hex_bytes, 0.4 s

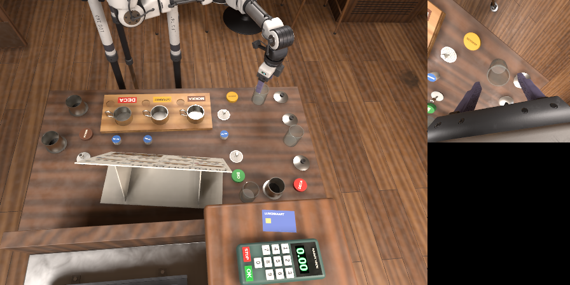R 263 851 694, 0 100 0, 58 0 82, 79. Base. Camera 973, 7 89 45, 100 -7 0

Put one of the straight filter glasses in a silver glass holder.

7EB7F69BF800800800494800800800
